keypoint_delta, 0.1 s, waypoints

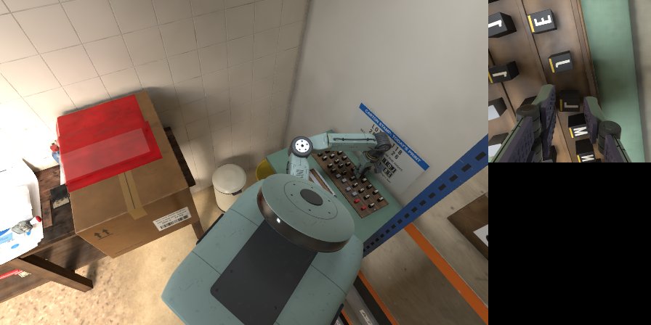R 602 1167 741, 0 100 0, 98 0 21, 29. Base. Camera 1209, 0 82 57, 100 0 0

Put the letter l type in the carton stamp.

R500506499501499502501499502 B500500500
